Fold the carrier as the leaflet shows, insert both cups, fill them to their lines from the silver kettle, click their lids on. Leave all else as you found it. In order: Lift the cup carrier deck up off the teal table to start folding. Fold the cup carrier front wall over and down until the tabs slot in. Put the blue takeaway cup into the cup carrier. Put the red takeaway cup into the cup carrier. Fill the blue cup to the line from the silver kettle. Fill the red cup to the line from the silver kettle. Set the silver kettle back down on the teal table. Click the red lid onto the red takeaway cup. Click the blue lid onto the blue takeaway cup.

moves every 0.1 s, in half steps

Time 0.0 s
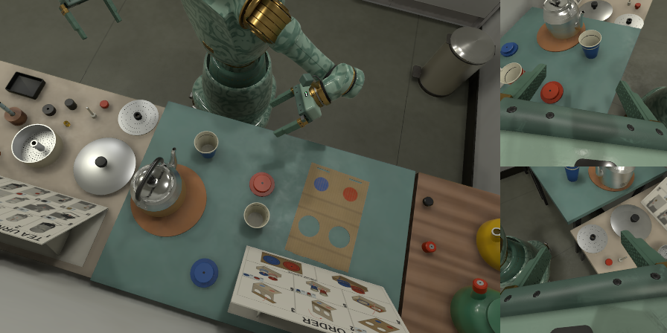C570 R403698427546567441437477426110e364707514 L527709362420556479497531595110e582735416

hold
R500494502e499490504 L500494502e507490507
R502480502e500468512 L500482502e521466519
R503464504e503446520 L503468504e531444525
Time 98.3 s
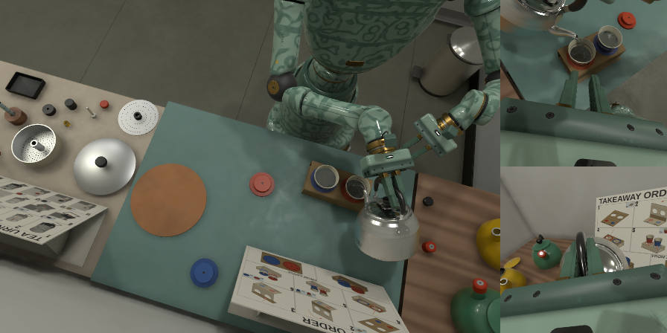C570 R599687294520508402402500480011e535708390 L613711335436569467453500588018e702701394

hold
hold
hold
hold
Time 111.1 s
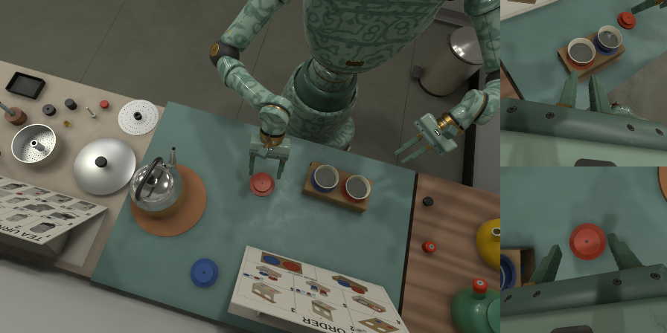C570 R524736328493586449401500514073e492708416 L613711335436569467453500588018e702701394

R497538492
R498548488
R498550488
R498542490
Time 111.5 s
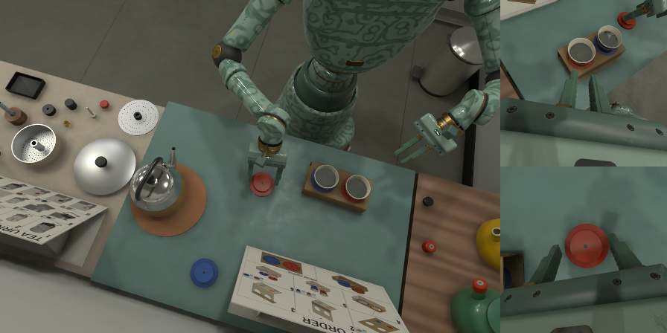C570 R523746326493586450401500514073e494710417 L613711335436569467453500588018e702701394

R497532494
R497524496500500500497
R500514498500500500496
R502506500
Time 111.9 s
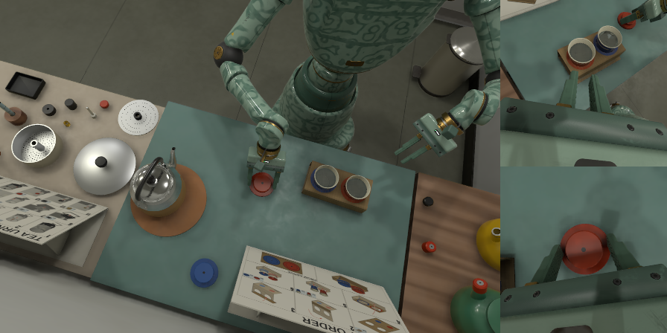C570 R523751325493586450401500514069e495711418 L613711335436569467453500588018e702701394

R502502502500500500497
hold
R500502502500500500497
hold
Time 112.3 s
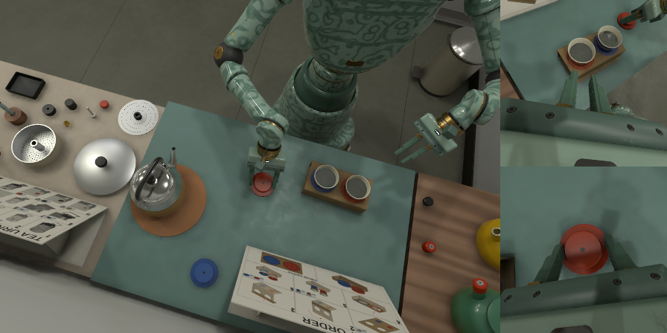C570 R523751325493586449401500514063e495711418 L613711335436569467453500588018e702701394

R500502500500500500497
hold
R500502500500500500497
hold
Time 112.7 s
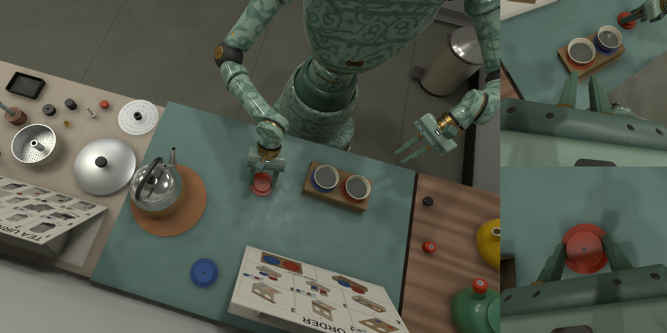C570 R523751325493586449401500514057e495711418 L613711335436569467453500588018e702701394

R498502500500500500497
hold
hold
hold
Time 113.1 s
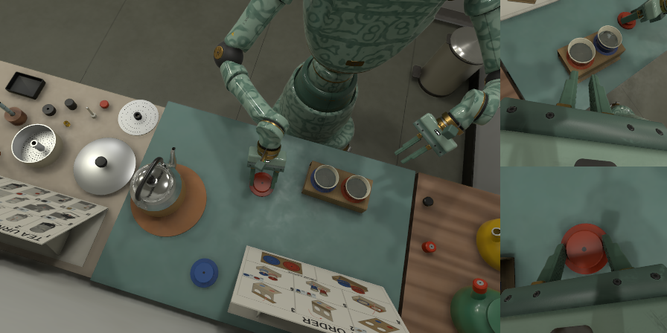C570 R523751325493586449401500514057e495711418 L613711335436569467453500588018e702701394

hold
R500492500 L500488500
R502480502500498500500e502500498 L500474500500498500500
R510454500500494500500e499494492 L500456500
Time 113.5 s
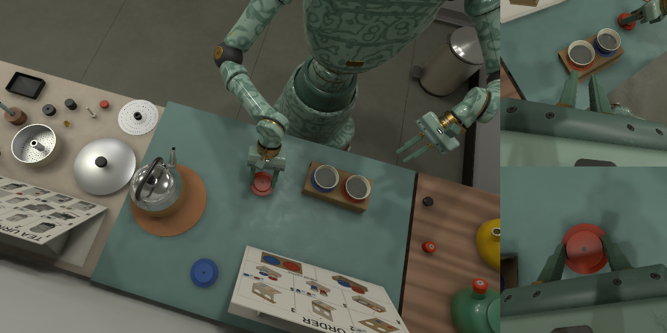C570 R523748325494586449401500512057e495711418 L613707335437569466453500588018e702700393

R521434503500488500500e495486485 L500444502
R537418504500482500500e496482474 L500450502
R556416507500476500500 L498468502
R574420508502472500500 L500484502
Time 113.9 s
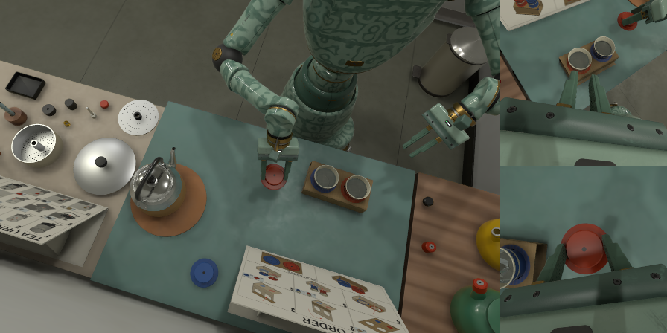C570 R532731326501586449400500498057e494708413 L613698335437570466453500588018e702695389

R584426508502470500500
R593436511500470500500
R597446510500472500500e539492453
R603456511500472500500e549494451
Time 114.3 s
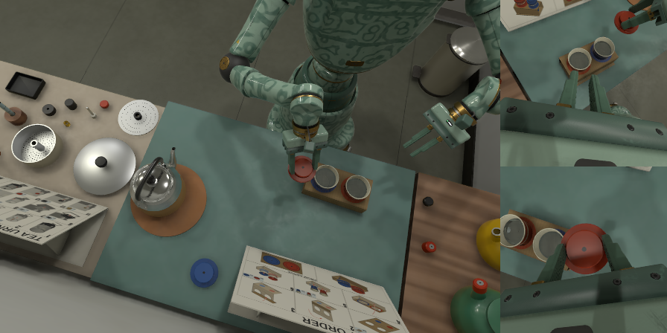C570 R553718328511586450403499476057e500705402 L613698335437570466453500588018e702695389

R607464513502470498500e553494453
R607476513502470498500e556498458
R606492513500472500500e560502468
R599514512500472500500e556512483
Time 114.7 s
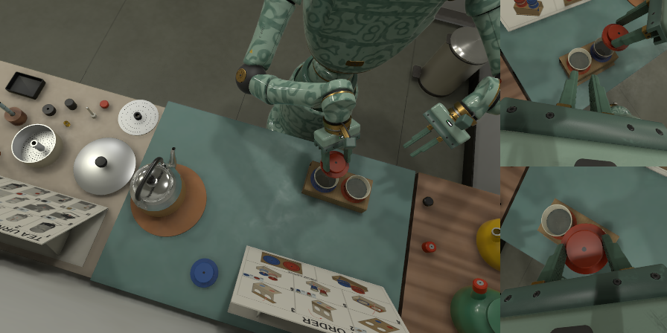C570 R575715330522586454410499456057e512704393 L613698335437570466453500588018e702695389

R585532512500474498500e550520496
R558536509500480498500 L498500500
R531530505500488500500
R513516504
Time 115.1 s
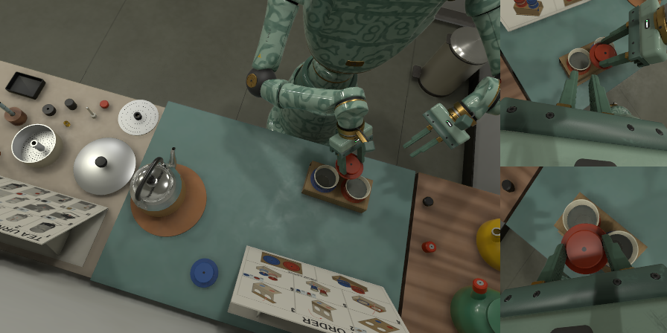C570 R586722331527586458416500445057e519707393 L613698335437570466453500588018e702695389

hold
hold
hold
hold
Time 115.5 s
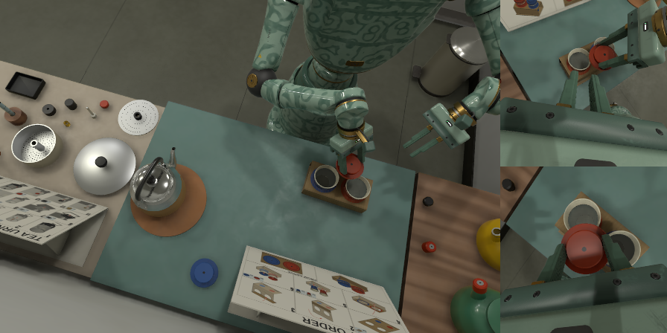C570 R587722332528586458416500445057e520708393 L613698335437570466453500588018e702695389

hold
hold
R498500502
hold
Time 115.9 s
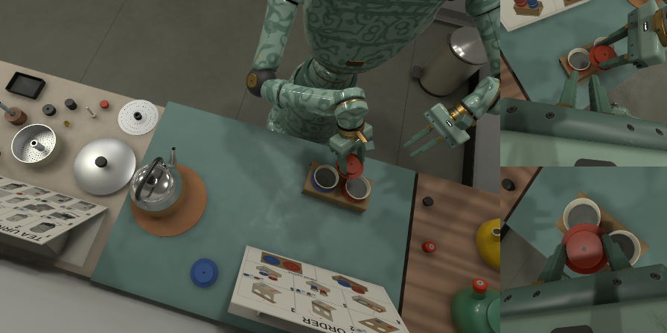C570 R587722332528586458416500445057e519708393 L613698335437570466453500588018e702695389

hold
hold
R505502493
R510504484
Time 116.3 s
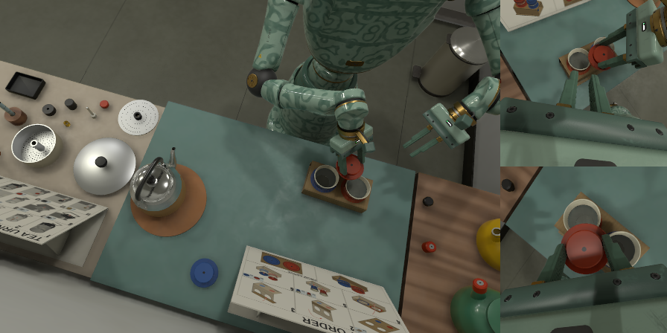C570 R587722331528586458416500445057e520708393 L613698335437570466453500588018e702695389

R519508470
R526512459
R529514455
R527516457
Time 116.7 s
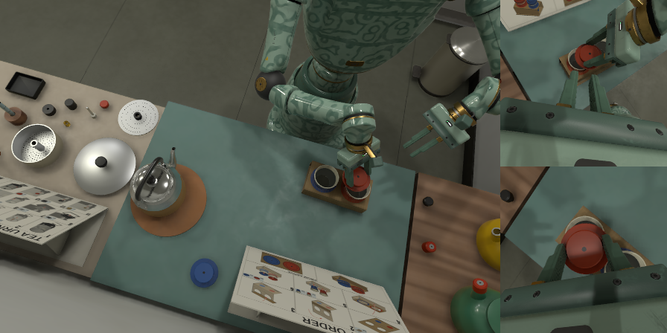C570 R592725322527587458416500445057e526706390 L613698335437570466453500588018e702695389

R521516468498500498500
R513518482
R505520493
R502520498
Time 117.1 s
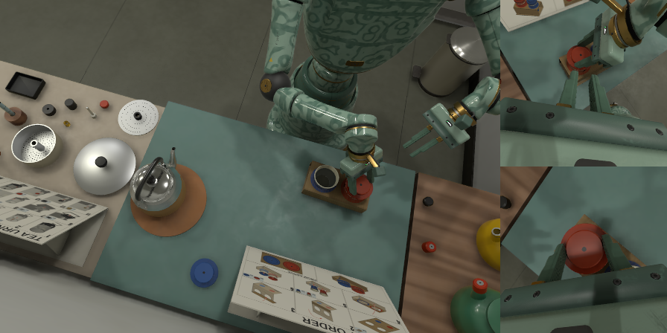C570 R595729318528586458416500445057e529706388 L613698335437570466453500588018e702695389

R500518500
R500516500
R500514500e505508507
R500518500
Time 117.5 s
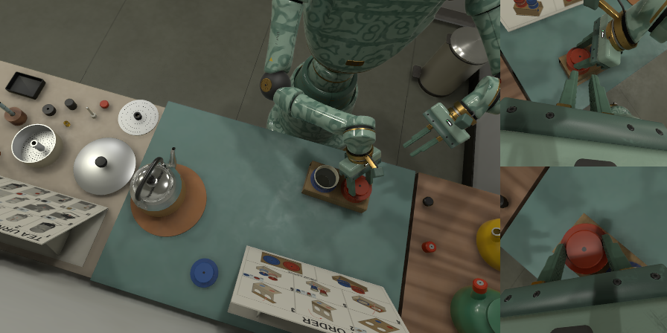C570 R595732318528586457416500445057e530707390 L613698335437570466453500588018e702695389

R500520500
R500520500
hold
hold
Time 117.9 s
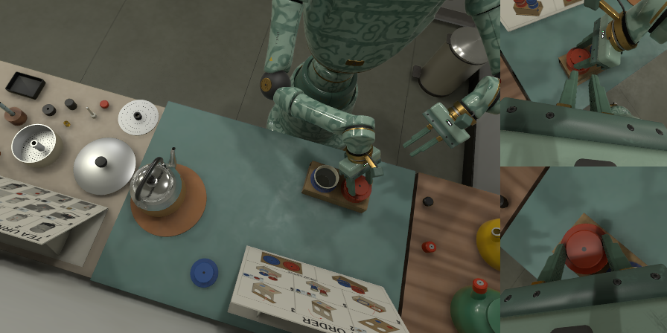C570 R595732318529585456416500445057e530707390 L613698336437570466453500588018e701695389

R500510500
R500500500502500502518
R500498500
R500496500
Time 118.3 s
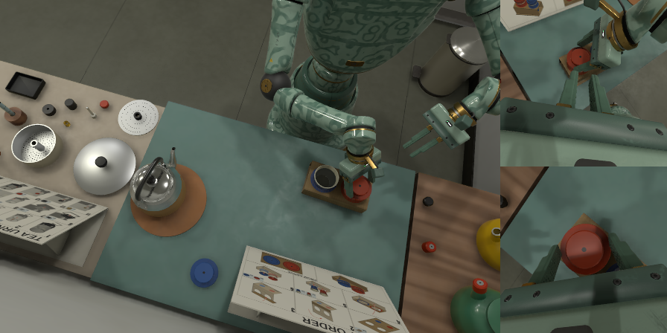C570 R595732318528586457416500445075e530707390 L613698335437570466453500588018e702695389

hold
hold
hold
R500496502
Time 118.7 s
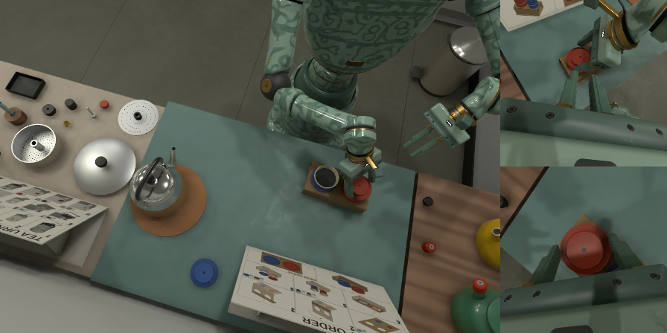C570 R595731318528586457416500445075e530707389 L613698335437570466453500588018e702695389

R498488502
R497476505
R490458504
R480446501498502498497
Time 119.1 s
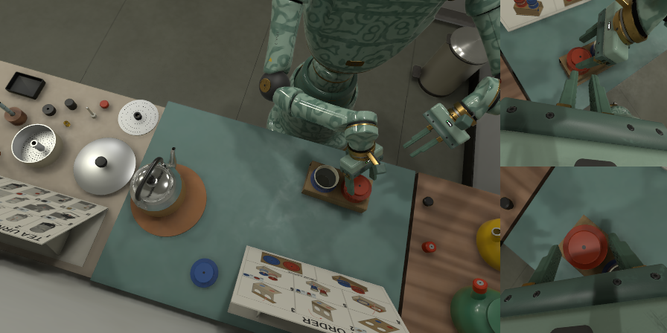C570 R593725319528586457416500445073e529705388 L613698335437570466453500588018e702695389

R456448491493508497500
R430460479489514496500e459498509
R408476471489518496500e450504516
R397492466491522497500e446502519
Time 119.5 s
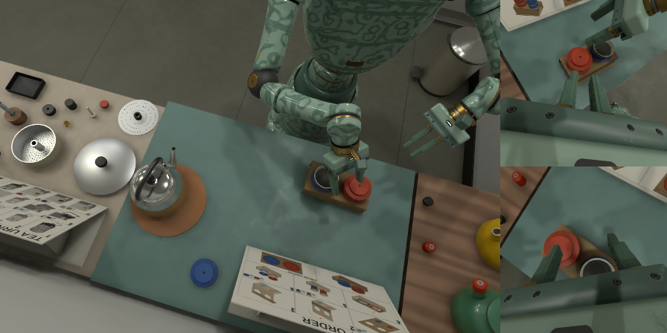C570 R577718314525582448411499455072e520704390 L613698335437570466453500588018e702695389

R393502463494524499500e449500521
R393504463496524499500e455498520
R391508465498526498500
R391514465498528498500
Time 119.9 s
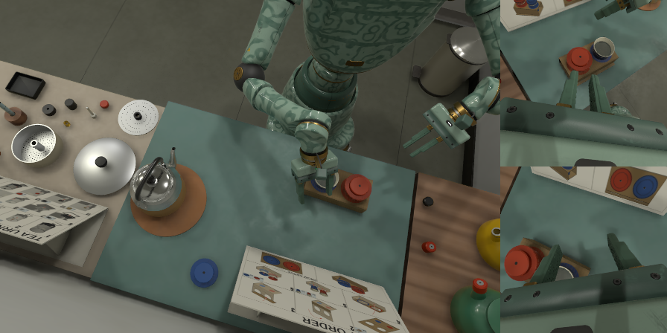C570 R557719307517580443405499470072e510704394 L613698335437570466453500588018e702695389

R391516465498528498500
R391516467498526500500
R393518467500528500500e481494507
R393522467502530500500
